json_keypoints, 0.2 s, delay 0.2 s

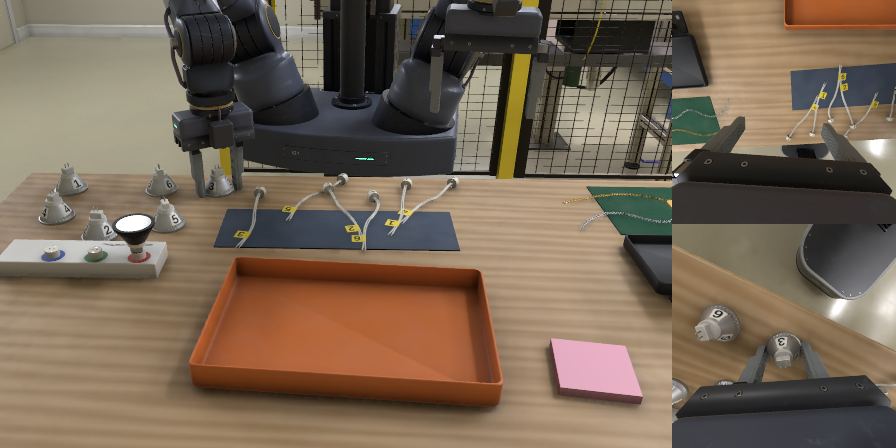R 463 -129 12, 1 1 -100, -62 78 0, 49. L 502 257 179, 0 0 -100, 0 -100 0, 110. Camera 1336 219 450, -86 -16 -48, -18 98 0
{"right": {"points": [462.8, -129.5, 132.1, 484.8, -155.7, 12.1, 442.0, -102.1, 12.1]}, "left": {"points": [502.5, 256.8, 299.3, 502.3, 191.7, 179.3, 502.2, 321.7, 179.2]}}

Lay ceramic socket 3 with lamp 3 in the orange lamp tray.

{"right": {"points": [464.1, -130.4, 140.6, 481.3, -152.1, 20.2, 445.2, -106.0, 21.0]}, "left": {"points": [502.5, 256.8, 299.3, 502.4, 191.6, 179.4, 502.3, 321.6, 179.2]}}
